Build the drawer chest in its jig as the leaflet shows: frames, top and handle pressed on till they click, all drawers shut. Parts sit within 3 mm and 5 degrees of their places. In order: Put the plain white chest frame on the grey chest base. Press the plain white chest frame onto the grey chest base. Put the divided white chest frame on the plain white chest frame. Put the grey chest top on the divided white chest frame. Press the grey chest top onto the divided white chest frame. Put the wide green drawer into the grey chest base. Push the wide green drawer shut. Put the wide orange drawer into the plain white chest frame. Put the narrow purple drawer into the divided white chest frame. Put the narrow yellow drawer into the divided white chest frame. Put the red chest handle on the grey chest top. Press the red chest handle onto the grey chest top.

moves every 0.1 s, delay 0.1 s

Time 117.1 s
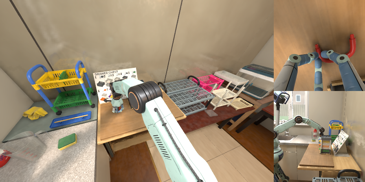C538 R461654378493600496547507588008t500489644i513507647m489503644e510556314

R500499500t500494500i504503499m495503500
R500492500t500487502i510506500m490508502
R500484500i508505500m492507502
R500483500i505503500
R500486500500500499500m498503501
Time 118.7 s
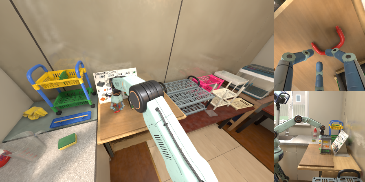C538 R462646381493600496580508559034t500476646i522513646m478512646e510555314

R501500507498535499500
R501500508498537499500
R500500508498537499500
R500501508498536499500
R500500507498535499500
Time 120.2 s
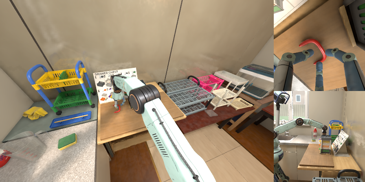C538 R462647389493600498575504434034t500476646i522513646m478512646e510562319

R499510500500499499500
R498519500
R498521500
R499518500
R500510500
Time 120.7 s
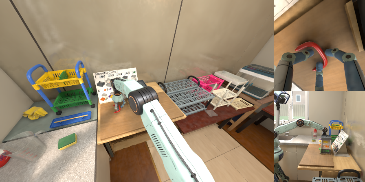C538 R461655389494600498575503434033t500476646i521512645m478512646e509566320

Ri501500501
hold
Ri502501502
Rt500504500i499499502m504498500
hold
Rt500504500
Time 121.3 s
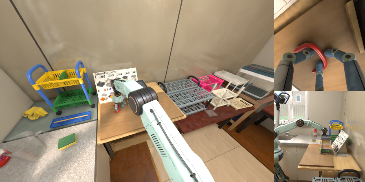C538 R462655390495600498575503434028t500479646i520511645m481511646e508566320

Rt500504500i498499501m504498500
Rt500504500m504498500
Rt500504500i498499501m504498500
Rt500504500i498499501m504498500
Rt500504500m504498500
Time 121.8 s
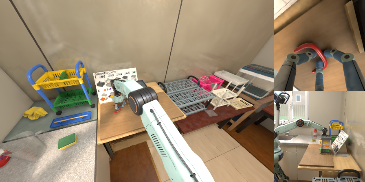C538 R462655390495600498575503434019t500485646i518511645m486508646e508566320

Rt500504500i498499501m504498500
Rt500504500i502501501m504498500
Rt500504500m504498500
Rt500504500m504497500
Rt500504500i502501501m504497500
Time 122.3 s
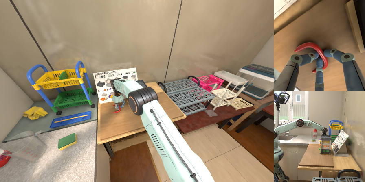C538 R461655389495600498575503434013t500490646i519511645m491506647e509566320

Rt500504500m504497500
Rt500505500m504497500
Rt500501499i499500500m502498499
Rt500505497i494497498m507495496
Rt500508494i489494495m512492492
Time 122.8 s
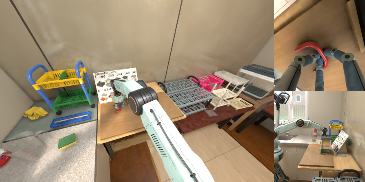C538 R461655389494600498575503434008t500494646i519510645m493504646e509566320

R500504501t500510494i487493495m513492491
R500496501
R500487500
R500478500
R500476500
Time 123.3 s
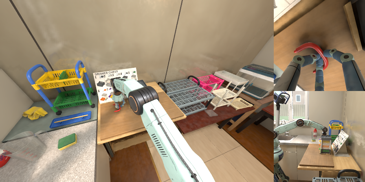C538 R462648389494600498575503434006t500494645i518510645m494504646e509564319

R500480500
R500485500
R500493499
hold
hold
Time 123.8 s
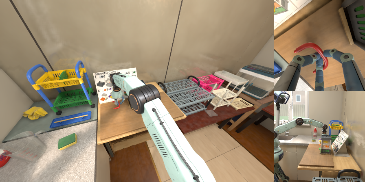C538 R461643389494600498575503434006t500494645i518510645m494504646e510562318

R502488501503496502500
R505473501508492504500
R508460501513489505500
R510452501517487506500
R511447501520486506500
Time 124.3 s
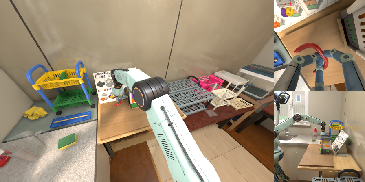C538 R464627390486598514584520449006t500494645i518510645m494504646e517544309

R511446501521485506500
R510446501523485505500
R510449502523487503500
R511451502524487502500
R513455503526487500500
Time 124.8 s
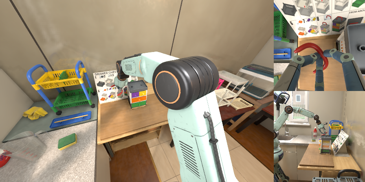C538 R470598392469582548590541488006t500494645i518510645m494504646e530523289

R516464504527488498500
R518474505527488495500
R520487507526489492500
R523497508526490489500
R524503509526491487500
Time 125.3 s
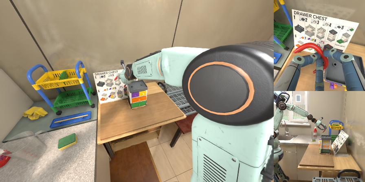C538 R481585397463551577593523530006t500494645i518510645m494504646e539516277

R526505509527493486500
R527505510527496485500
R526504510526497484500
R525505510525498483500
R524506510524500483500
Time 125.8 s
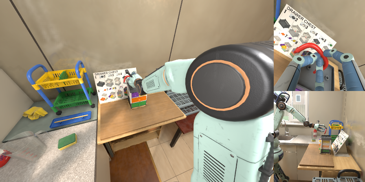C538 R494587402466523591590481538006t500494645i518510645m494504646e540518281

R521505509522501484500
R518505507519501487500
R512510505513501491500
R506513503507501495500
R502509501
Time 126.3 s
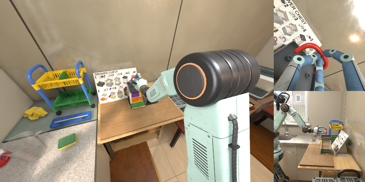C538 R502590405470502595583452528006t500494645i518510645m494504646e538523291

R500503500501501500500
hold
hold
R501505501501499501500
R501509502502499502500
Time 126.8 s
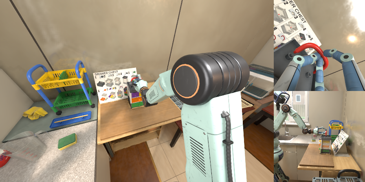C538 R503593406470500595584453527006t500494645i518510645m494504646e538524293

R501509503
R501507502
R500506500
R500506500
R500507500
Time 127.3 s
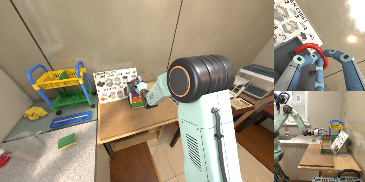C538 R503596406470499595584453526006t500494645i518510645m494504646e537526297

R500506500
R500504500
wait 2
Rt500507496i490495495m510493493
Rt500498499i494497498m501499497
Rt500488501i498500500m491504500
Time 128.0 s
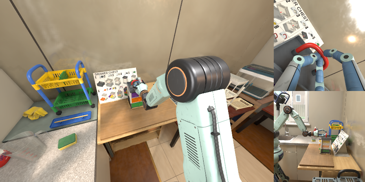C538 R503597406470499595584453526006t500494645i518510646m494504646e536527298

Rt500485501i500501501m488506501
hold
Rm492504502
Rm493503501
Rm493502501
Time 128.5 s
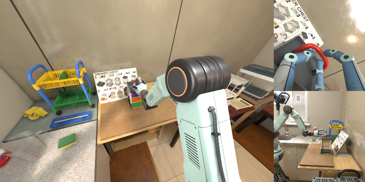C538 R503597406470499595584453526025t500479646i519511647m485510646e537527298

R501501500499500500500i499499500m493502501
R501500500497500500500
R501499500495500499500m495500501
R501498499495500499500
R502496496495500499500m499499500
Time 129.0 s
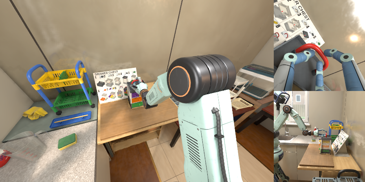C538 R503597406470505595583453529029t500479646i519511647m479512647e537525295

R503495490496500499500m503499500
R503492489494500498500
R501490494489500496500
R500488498486500494500
R500487499485500494500
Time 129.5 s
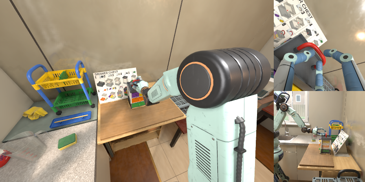C538 R504594402471520593581453535027t500479646i518510647m481511647e541518284

R500488500485500494500
R500488502484500494500
R499489505483500494500
R498490508484500494500
R497492510484500495500
